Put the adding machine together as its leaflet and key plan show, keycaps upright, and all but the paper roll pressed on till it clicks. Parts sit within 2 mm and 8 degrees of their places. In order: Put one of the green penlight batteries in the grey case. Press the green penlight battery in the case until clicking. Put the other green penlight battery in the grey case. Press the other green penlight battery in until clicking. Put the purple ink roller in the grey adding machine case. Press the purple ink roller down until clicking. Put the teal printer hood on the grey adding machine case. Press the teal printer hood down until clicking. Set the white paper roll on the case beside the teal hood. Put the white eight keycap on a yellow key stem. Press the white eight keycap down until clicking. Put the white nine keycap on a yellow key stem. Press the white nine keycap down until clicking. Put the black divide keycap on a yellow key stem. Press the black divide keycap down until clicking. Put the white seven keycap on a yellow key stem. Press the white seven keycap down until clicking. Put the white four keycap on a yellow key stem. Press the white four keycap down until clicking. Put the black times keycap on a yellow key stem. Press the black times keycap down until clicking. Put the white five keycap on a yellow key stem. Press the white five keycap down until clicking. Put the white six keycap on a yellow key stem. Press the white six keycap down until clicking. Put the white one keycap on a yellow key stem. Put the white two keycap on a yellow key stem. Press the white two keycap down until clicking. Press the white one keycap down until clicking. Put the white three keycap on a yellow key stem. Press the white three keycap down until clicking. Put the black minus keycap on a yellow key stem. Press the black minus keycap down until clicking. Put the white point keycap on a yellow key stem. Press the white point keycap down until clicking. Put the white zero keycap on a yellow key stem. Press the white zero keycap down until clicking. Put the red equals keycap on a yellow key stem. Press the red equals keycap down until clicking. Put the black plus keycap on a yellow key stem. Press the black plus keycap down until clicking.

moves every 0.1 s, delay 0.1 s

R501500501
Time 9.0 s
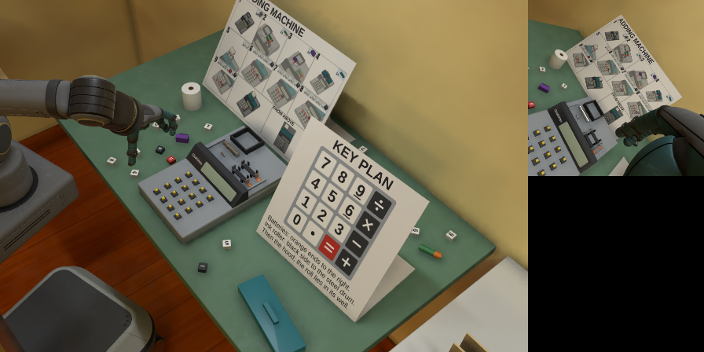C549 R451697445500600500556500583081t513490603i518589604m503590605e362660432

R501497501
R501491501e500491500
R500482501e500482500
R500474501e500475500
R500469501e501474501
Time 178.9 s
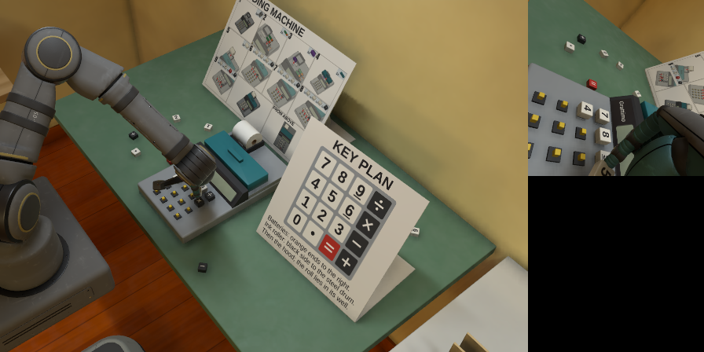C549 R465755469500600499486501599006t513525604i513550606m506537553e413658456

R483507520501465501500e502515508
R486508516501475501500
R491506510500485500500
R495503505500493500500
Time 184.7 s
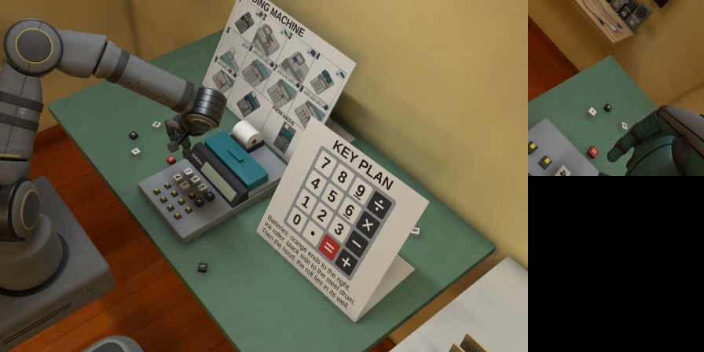C549 R458732479500600500439500579015t513520604i513558605m505537562e407650452

R509432496500495500500e496484483
R511441495499494500500
R512454494499494500500
R511472494500495501500
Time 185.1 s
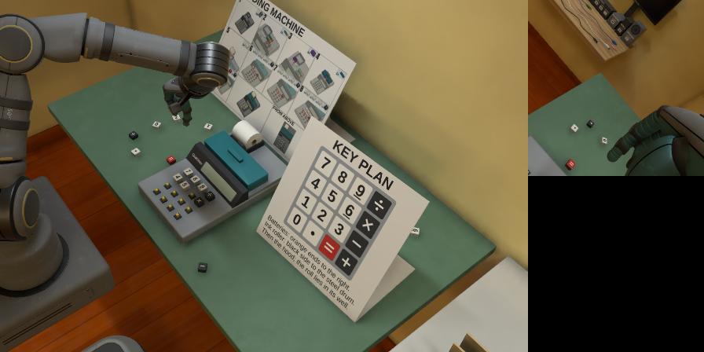C549 R460707477501600500434500575016t513520604i513559605m505537562e405643445

R508487495500496501500
R505496497
hold
hold
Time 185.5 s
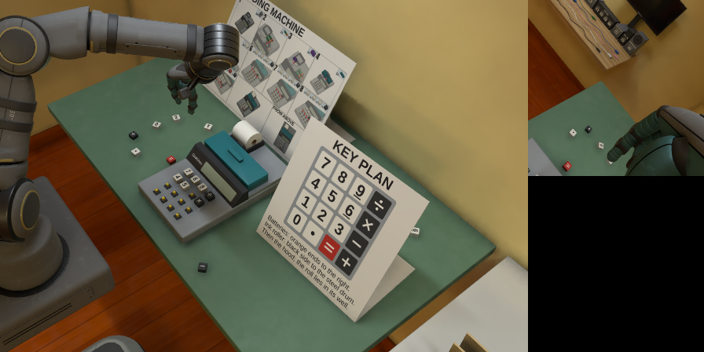C549 R463700476500600500430500572016t513519604i513559605m505537562e408643444

hold
hold
B503497500
B509491500
B516484500
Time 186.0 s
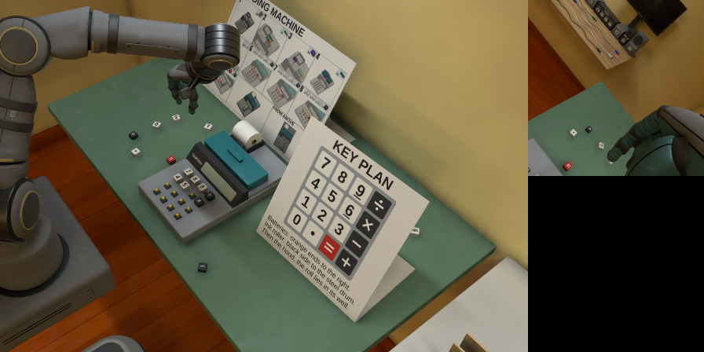C549 R464700476500600500430500572016t513519604i513559605m505537562e409643444

B523478500
B529472500
B534466501
B539461501
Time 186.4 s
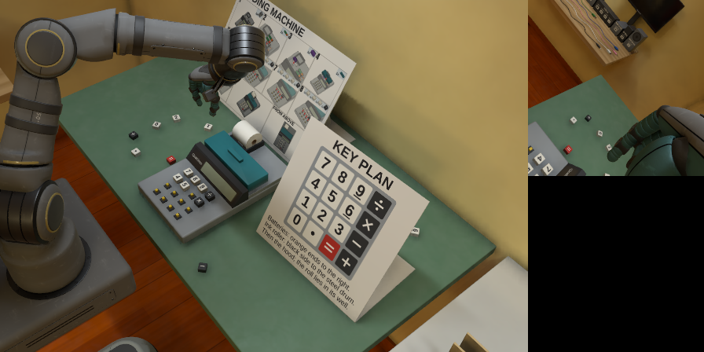C549 R476700474500600500430500572016t513520604i513559605m505537562e421643443

B543457500
B546454500
B549452500
B551451501
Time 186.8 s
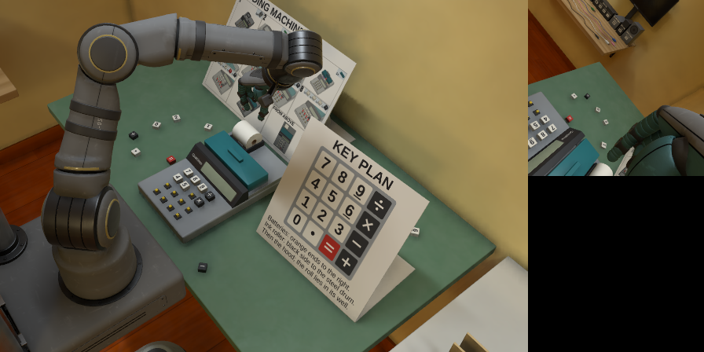C549 R501700471500600500430500572016t513519604i513559605m505537562e446643440

B551450501
B550450500
B549451500
B547454500
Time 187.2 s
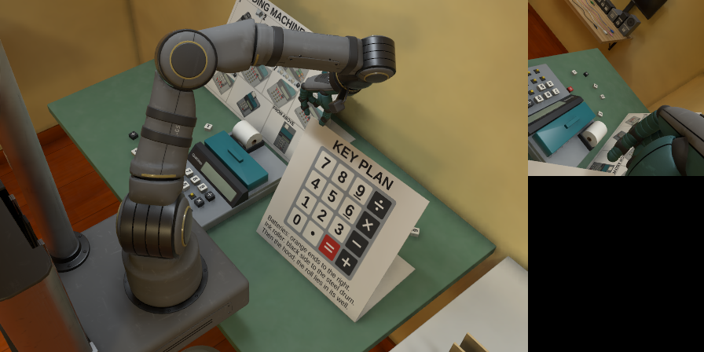C549 R531700468500600500430500572016t513519604i513559605m505537562e476643436

B544457500
B540461500
B535465501
B530471501
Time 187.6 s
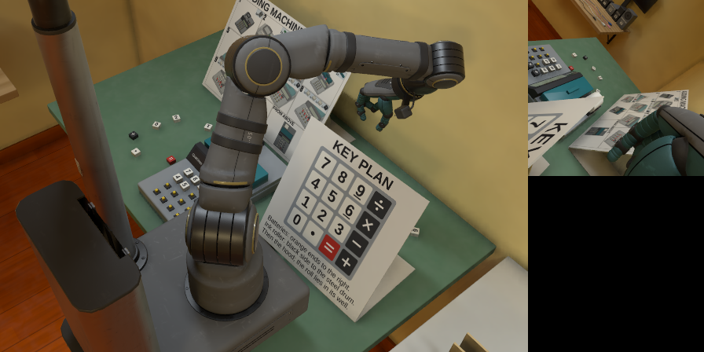C549 R557700465500600500430500572016t513519604i513559605m505537562e502643433

B524477500
B517483500
B510489500
hold
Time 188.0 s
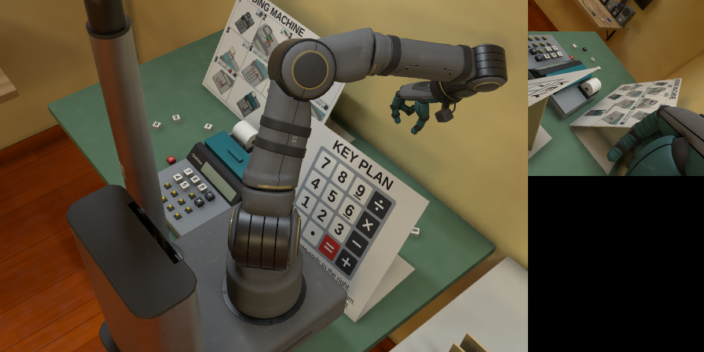C549 R572700464500600500430500571016t513519604i513559605m505537562e517643432

hold
hold
hold
hold
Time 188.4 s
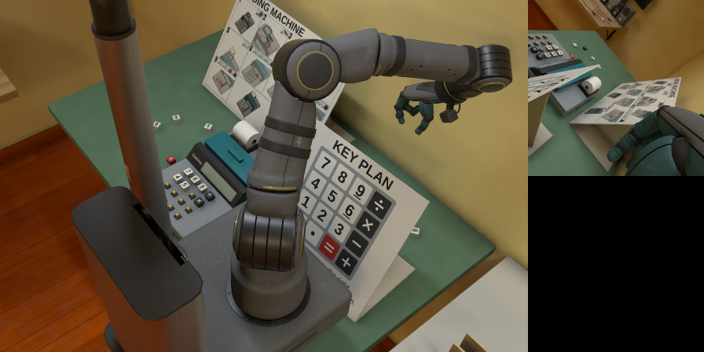C549 R573700463500600500430500571016t513519604i513559605m505537562e518643431

R503501496
R505504490500499500500
R508518476500496500500
R509533462500493500500
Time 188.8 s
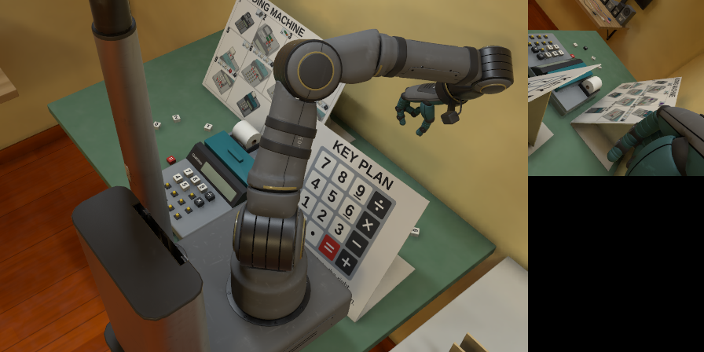C549 R574701462500600500430500571016t513519604i513559605m505537562e519643431

R509549456500487500500
R509559459500481500500
R511567471500475500500
R514571483500472500500
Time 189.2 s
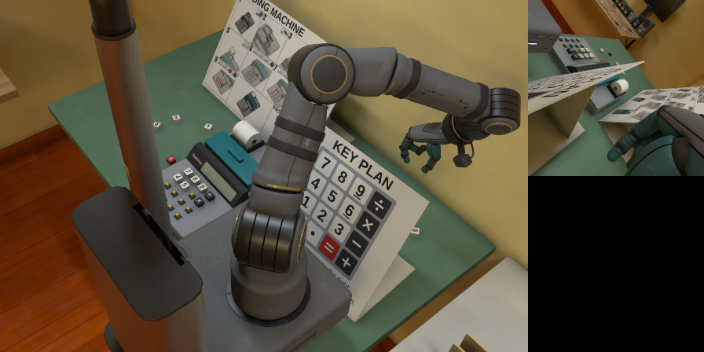C549 R577716448500600500420500560016t513519604i513559605m505537562e525647433

R517572498500472500500e534549520
R519571509500475499500e531554518
R519566518500483499500
R518558522500491499500
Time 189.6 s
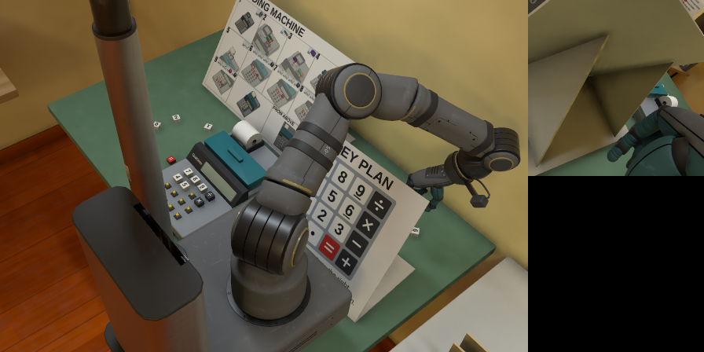C549 R582742445499600500405499530016t513519604i513559605m505537562e538663440

R514543520500498499500
R510528515501502499500
R505513508
hold
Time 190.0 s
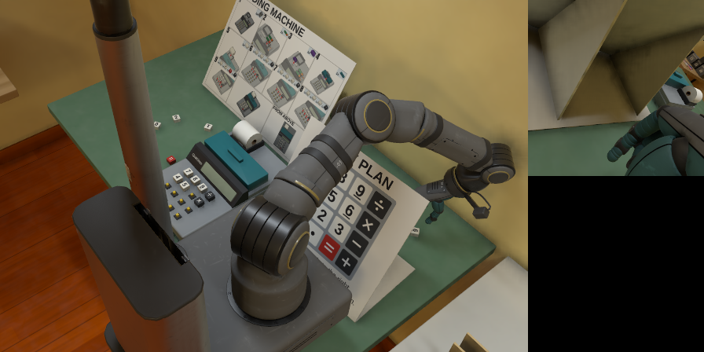C549 R588760452499600500403499523016t513519604i513559605m505537562e545678441

hold
hold
R500511500
R500521500
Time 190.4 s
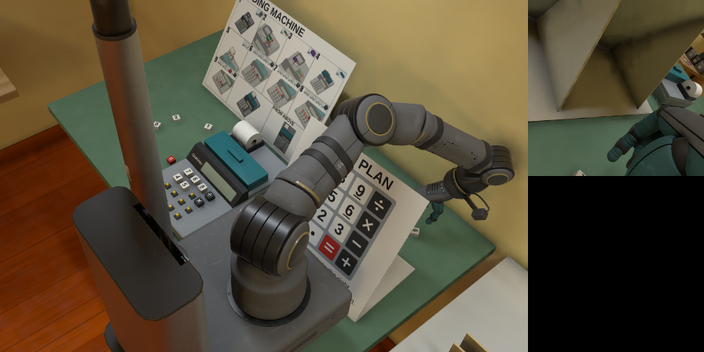C549 R588761453500600500403500525016t513519604i513559605m505537562e546678441

R500525500499500500500
R500521500
R500515500
R500509500t500503500i500498500
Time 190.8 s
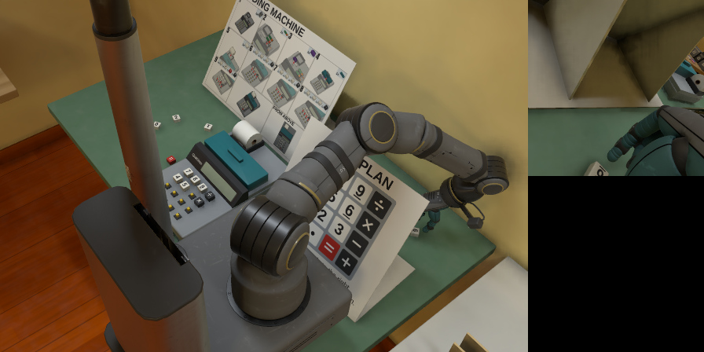C549 R588769453500600499403500524016t513519604i513559605m505537562e547683441

R501505499t500505500i500496500
Rt500505500
Rt500505500i500496500
R500500500t500504500i500496500
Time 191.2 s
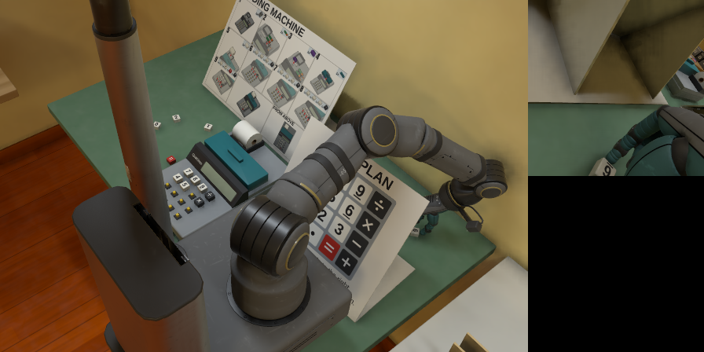C549 R588771453500600499403500524010t513524604i513555605m505537562e548685441

Rt500504500i500496500
Rt499500500i499500500
Rt500504499i500496499
Rt501508497i501492497m500500497
Rt501511497i502490497
R500499500t501510497
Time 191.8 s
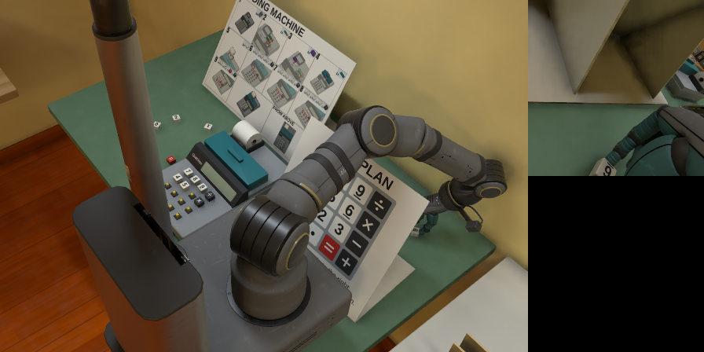C549 R588771453500600499403500524006t513526604i513553605m505537562e548685441

R498494501t501510497i502490497m500500497
R494487504500501500500i501490497
R482475512500503500500m500500497
R469464520500505500500m500500497
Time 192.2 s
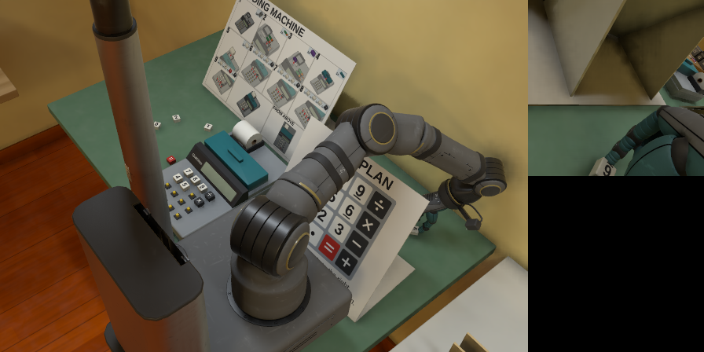C549 R587769454500600499403500525005t513527604i514553605m505537558e547683441

R457457528500506500500
R450456531500506500500
R447458533500505501500m500500498
R445460533500504501500e452463500
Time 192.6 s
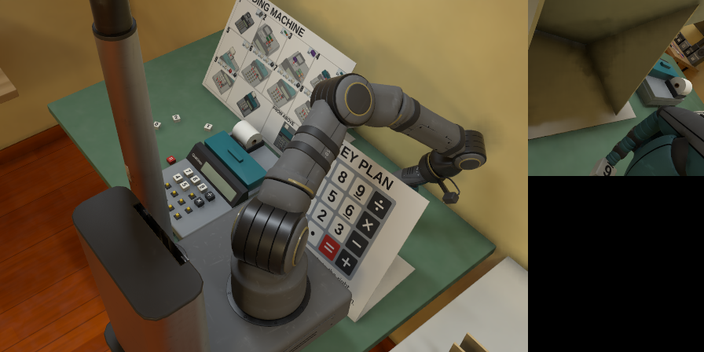C549 R574756463501600500405501531005t513527604i513553605m505537555e534669445

R444462534
R442464533
R441466533500499501500
R440469532500496501500
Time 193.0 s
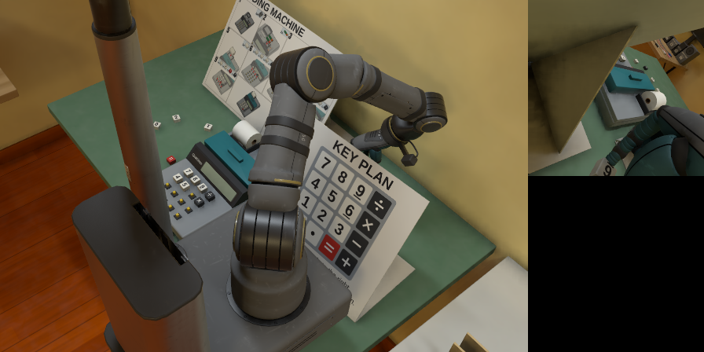C549 R554742475501600500406501535005t513527604i513553605m505537554e516655444

R439471531500493501500
R437474530500491501500
R435478527500487501500e470492491
R432483525500482501500
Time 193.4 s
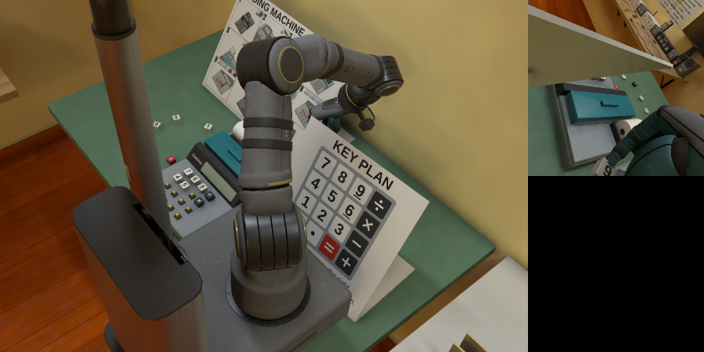C549 R531731487501600499404501528005t513527604i513553605m505537554e504648439

R430492520500474501500
R429501513500467501500
R431515502500460501500
R436527491501456501500
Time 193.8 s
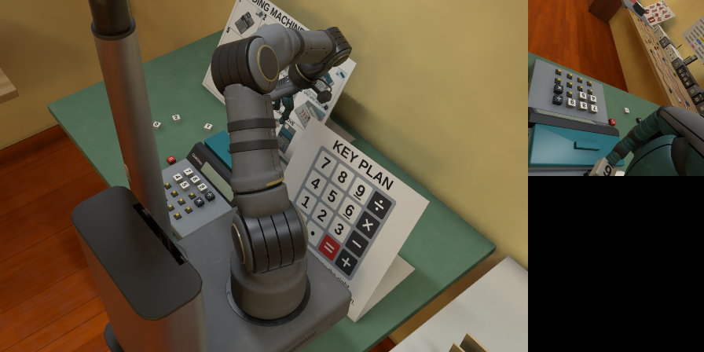C549 R506727495500600499400500499005t513527604i513553605m505537553e494648438

R444539479501457501500
R451545470500461501500
R455548464500469500500
R457546462500478500500
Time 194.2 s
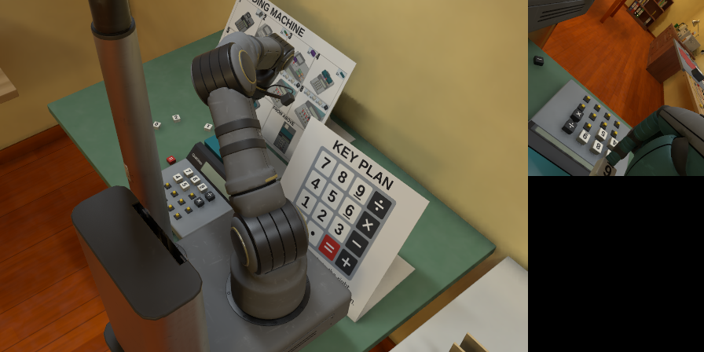C549 R484740489500600500414500449005t513527604i513553605m505537553e486654440

R458540463500490500500e474507491
R459533467500500500500
R467522476500505500500
R477512485500506500500
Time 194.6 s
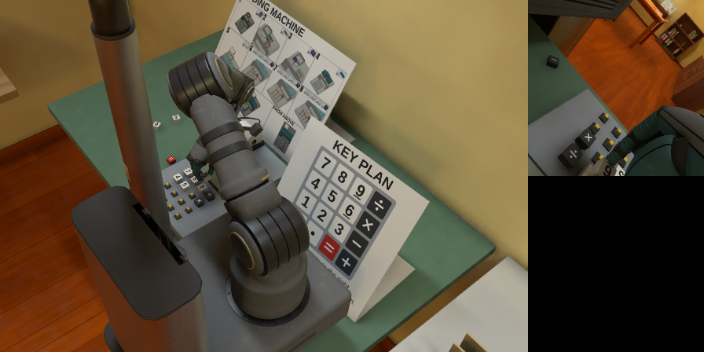C549 R468755476500600500425500434005t513527604i513553605m505537553e476657438

R488504493500505500500
hold
hold
R501499500500500501500
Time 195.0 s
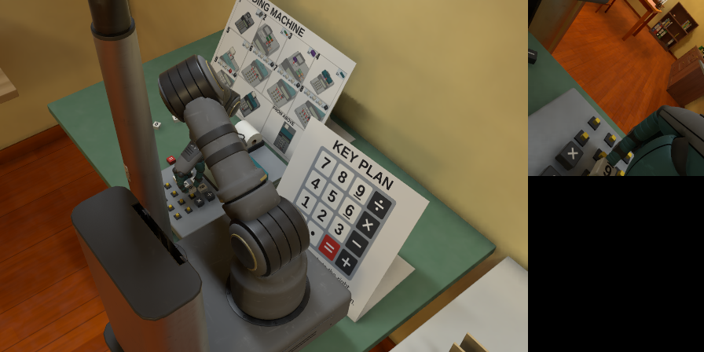C549 R462759472501600500421500439005t513527604i513553605m505537553e474657436

hold
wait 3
R502500500
hold
hold
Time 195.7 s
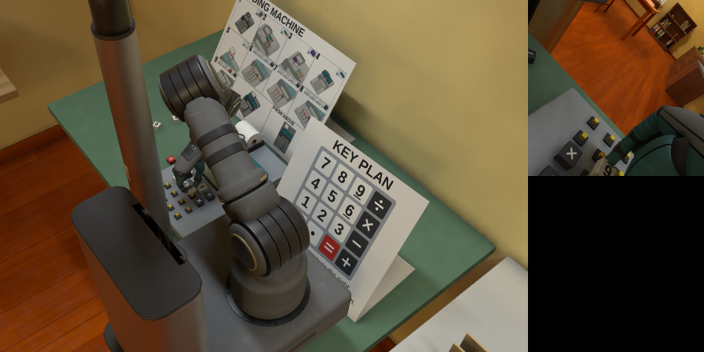C549 R462759472500600500421500439005t513527604i513553605m505537553e474657436

hold
R502503499500501501500
R502506499
R502508499
R501507500
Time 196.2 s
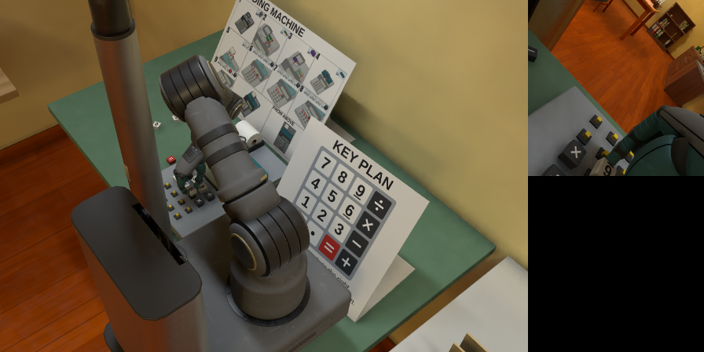C549 R462760472499600500421499439005t513527604i513553605m505537553e474657437

R501505500
R501504500
hold
hold
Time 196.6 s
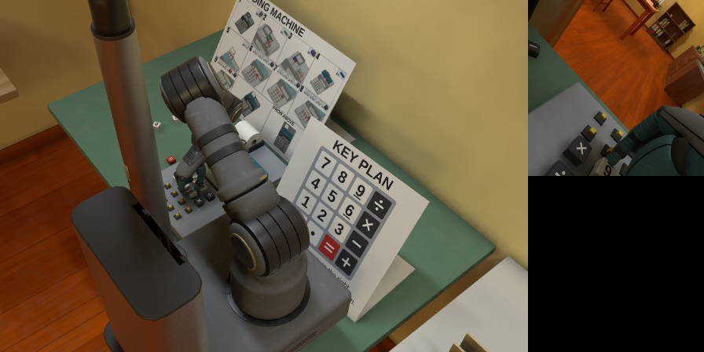C549 R462762472499600499421499439005t513527604i513553605m505537553e474659438

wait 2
Rt500505499i501494499
Rt500499500i500499500
Ri500501500
Rt500498500i500501500
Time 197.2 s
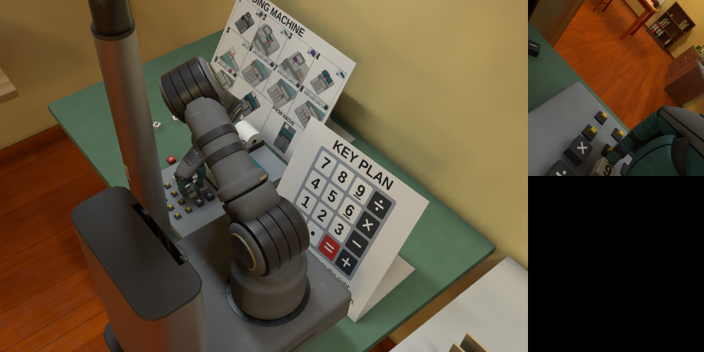C549 R462762472499600500421499439006t513527604i513554606m505537553e474659438

Rt500497500i500502499
hold
Rt500496500
Rt500495501
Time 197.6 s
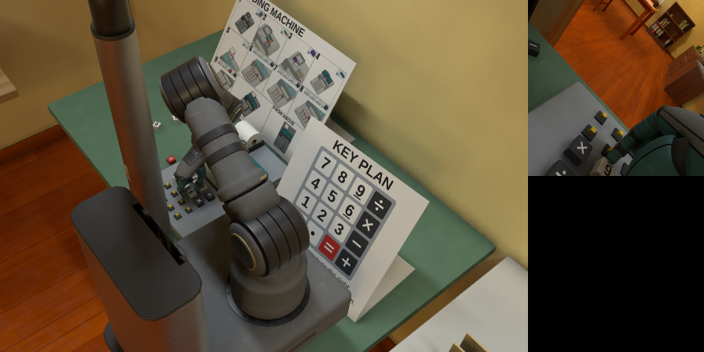C549 R462763472499600500421499439007t513527603i513556605m505537553e474659438

hold
R501498500t500494501
R502495500
R502489500t500494501
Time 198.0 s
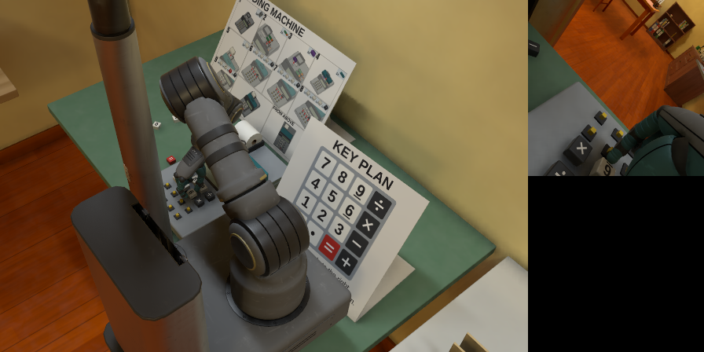C549 R462763472499600499421499439008t513526603i513556605m505537553e474659438

R501486500t499494501
R499489499500500499500
Rt500504501i500497501m500500509
R500499499t500505500
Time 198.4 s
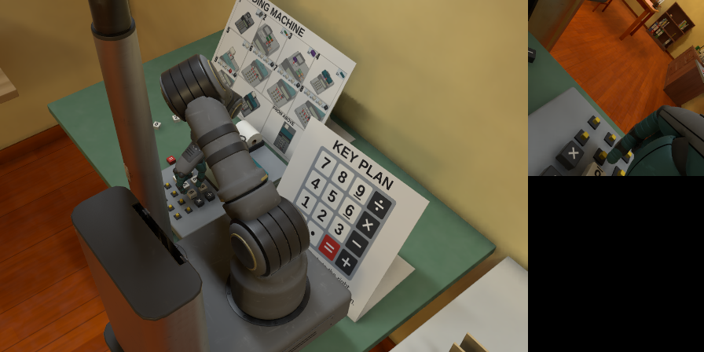C549 R462759472499600500421499439013t513521604i513556605m505537553e474657436

Rt500506500i500496500
R501502499t500506500i500494500
R501502500t500505500i501494500
R501502500t500505500
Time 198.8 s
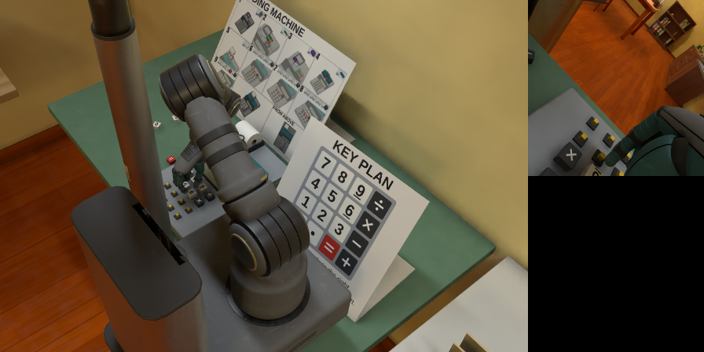C549 R462759472500600500421500439006t513526605i513552605m505537562e474656436

R501503500t500505500i501494500
R501504499t499505500i500494500
R501507499t499505500i500494500
R501511500t500503499i500497499
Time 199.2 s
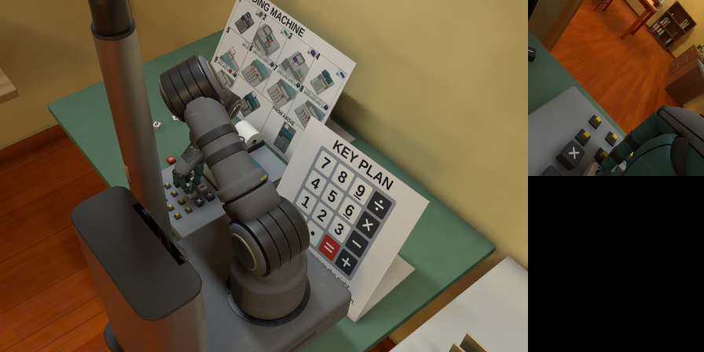C549 R462760472500600500421500439000t513532605i514546606m505537562e474657437

R501512500t501507498i501493498m500500499
Rt501509497i502491497m500500497
Rt501510496i502490496
R501511499t501511496i502489496m500500497
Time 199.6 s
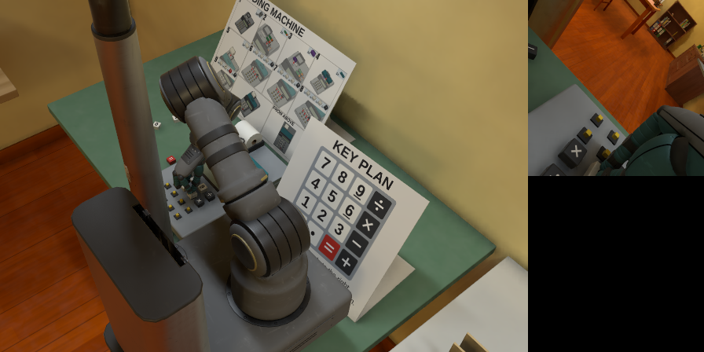C549 R462761472500600500421500439000t513533605i514544606m505537561e474658437

Rt501512496i502487495m500500497
hold
R500505499500501500500t500509497i501488495
R500496499500502500500t499499499i498497498m500500502
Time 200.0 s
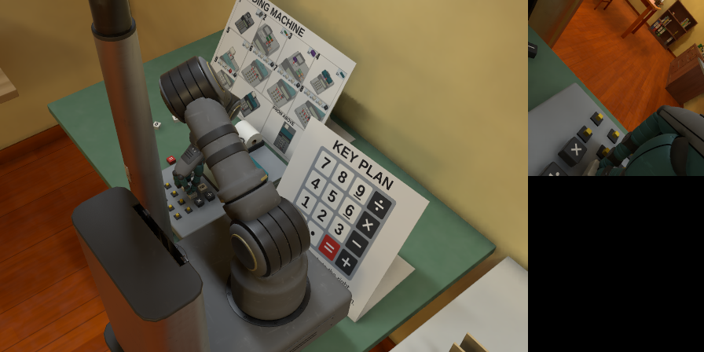C549 R462761473500600500421501439000t514534604i516546606m505537558e474658437

R496488503500510501500t499489500i497509499m500500504
R489481511500524501500t499484501i498514500m500500505
R484482516500537501500
R481488521500545500500t500492500e499487488
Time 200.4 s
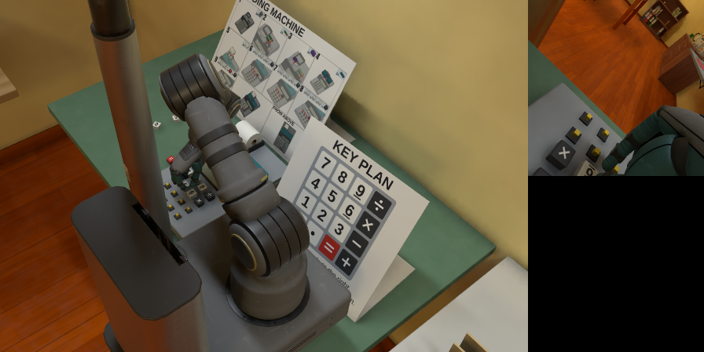C549 R460758474501600500414501450004t513527604i514551605m505537561e475655435

R482495524500549500500e497490488
R484499527500551501500e495492489
R488502528501552501500
R490504529501551500500
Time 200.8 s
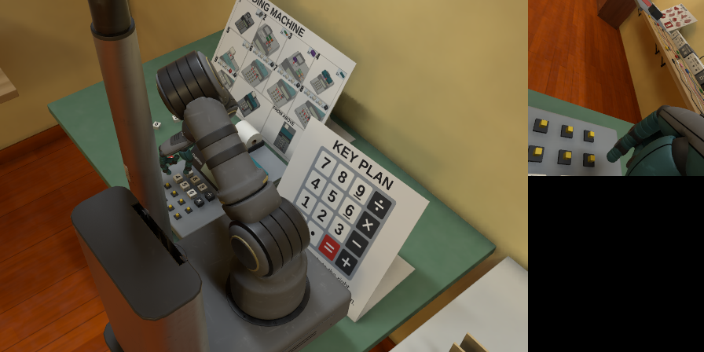C549 R453755482501600500400501506016t513520604i513559606m505537562e474651431

R493505530501551500500
R495505531501551500500e489503492
R499505533501552500500e486507494
R502506535501552500500e486511498
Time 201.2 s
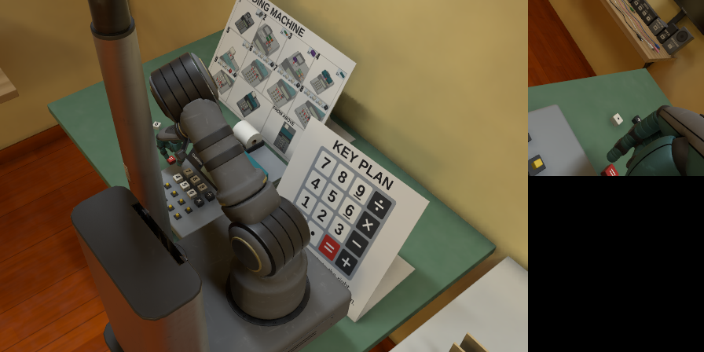C549 R450757493500600500424501564016t513519604i513559606m505537562e472650428

R506505539501552500500e493512507
R511505542501551500500e504514519
R518504548501551500500e512519528
R525503555501551500500e515528534
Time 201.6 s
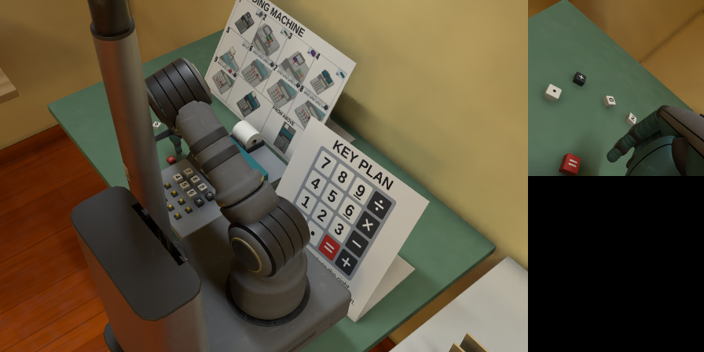C549 R451759507500600499478501597016t513519604i513559606m505537562e470654431

R531503556500544500500e515535535
R534503554500533500500e517537533
R531502546501519500500
R523501534501507500500
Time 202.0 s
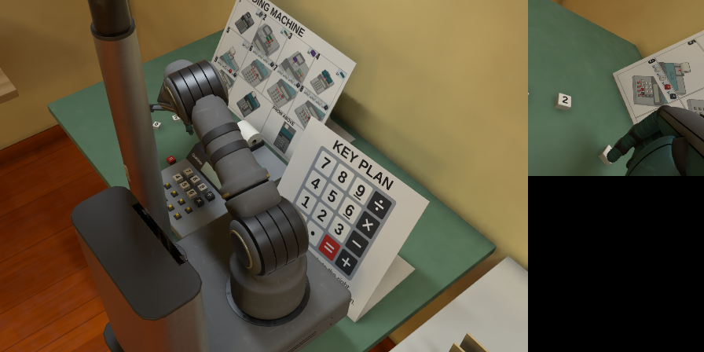C549 R461761526500600499532501595016t513519604i513559606m505537562e476665443

R513500520501500500500
R506499509
hold
hold
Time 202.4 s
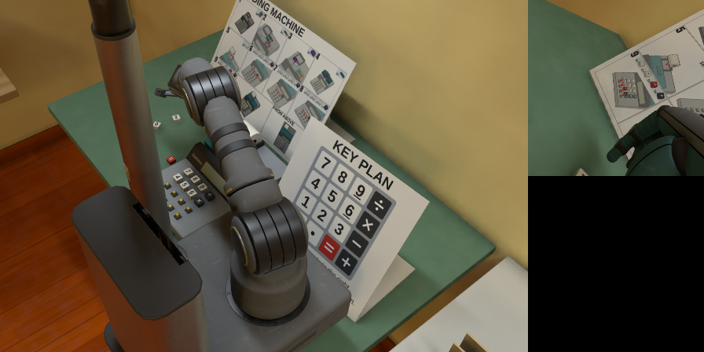C549 R467761535500600500538500593016t513519604i513559606m505537562e480671448

R501499500500499500500
hold
hold
hold
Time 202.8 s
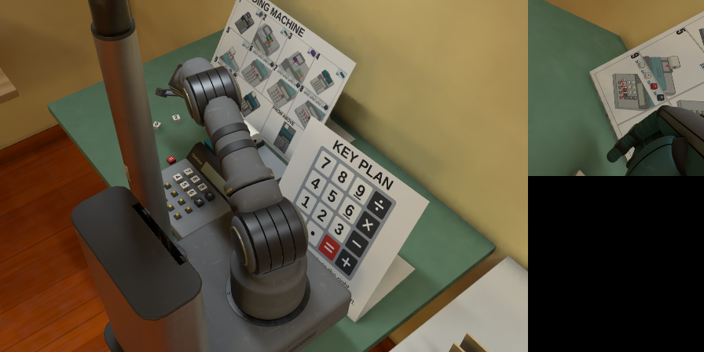C549 R467761536500600500537500593016t513519604i513559606m505537562e481671448

R501511499
R501521499
R501526499
R501522500
R501515500
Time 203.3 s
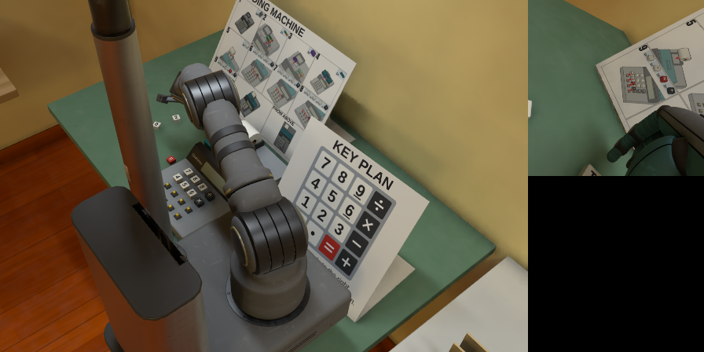C549 R467767536500600500537500593016t513519604i513559606m505537562e480675449

R501509500t500502500i500495499
R501504500t500505500i500493499
R501502499
Rt500504500i500496500
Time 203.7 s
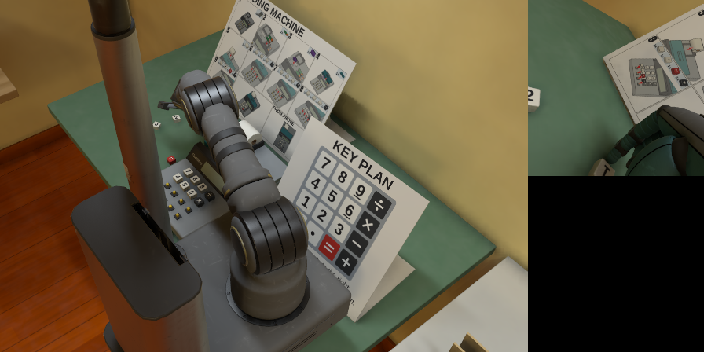C549 R467771536500600500537500593013t513521604i513555605m505537562e479678450

Rt500503500i500496500
Rt500499500i500499500
Rt500504499i500496499m500500499
Rt500508498i501493497m500500497
Rt501511497i502491497
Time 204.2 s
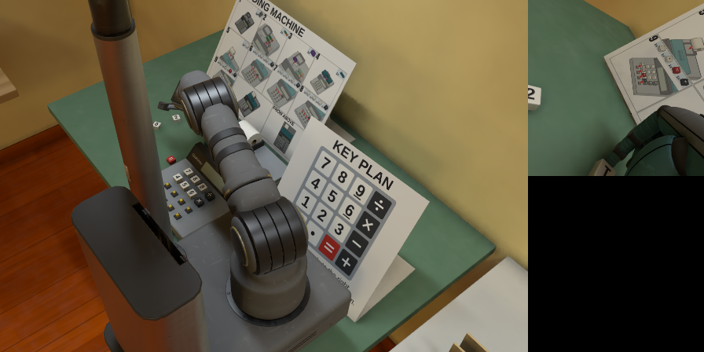C549 R467771536500600500537500593009t513523604i513552605m505537562e479678450

Rm500500497
R501498500t501511497i501491497m500500497
R500490499500498500500
R498480497500494500500t501510498m500500497
